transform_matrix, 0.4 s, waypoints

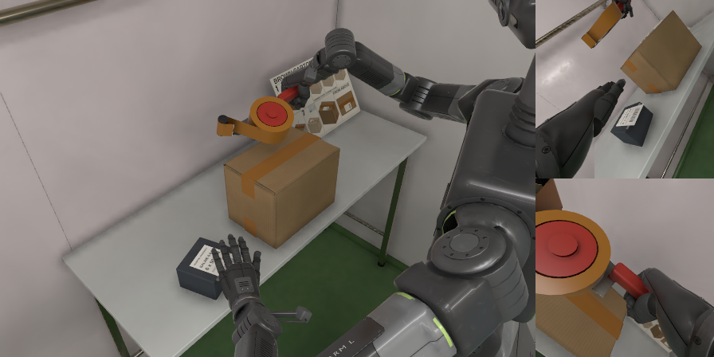R 494 -286 1097, 3 -3 -100, 99 -12 4, 0, tips -1 48 117, 20 35 81, 6 37 72, -9 32 68, -19 31 77. L 435 134 878, 45 -33 -83, -50 67 -54, 29, tips 56 -104 75, 27 -143 97, 4 -153 102, -17 -141 102, -40 -123 85. Base. Camera 79 648 1705, 36 -68 -64, -89 -46 -2
right matrix: 0.121 0.992 0.032 0.494 0.992 -0.120 -0.028 -0.286 -0.024 0.036 -0.999 1.097; gripper: 0.000; thumb: -0.001 0.048 0.117; index: 0.020 0.035 0.081; middle: 0.006 0.037 0.072; ring: -0.009 0.032 0.068; little: -0.019 0.031 0.077
left matrix: -0.738 -0.503 0.451 0.435 -0.661 0.672 -0.334 0.134 -0.135 -0.544 -0.828 0.878; gripper: 0.029; thumb: 0.056 -0.104 0.075; index: 0.027 -0.143 0.097; middle: 0.004 -0.153 0.102; ring: -0.017 -0.141 0.102; little: -0.040 -0.123 0.085
base: 0.000 0.000 0.000

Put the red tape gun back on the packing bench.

right matrix: 0.517 0.856 -0.004 0.473 0.823 -0.496 0.276 -0.338 0.234 -0.146 -0.961 1.060; thumb: 0.004 0.063 0.112; index: 0.020 0.032 0.077; middle: 0.006 0.035 0.069; ring: -0.009 0.032 0.064; little: -0.016 0.029 0.068
left matrix: -0.570 -0.546 0.613 0.450 -0.801 0.536 -0.267 0.143 -0.183 -0.643 -0.743 0.869; ring: -0.018 -0.144 0.098
base: 0.000 0.000 -0.001
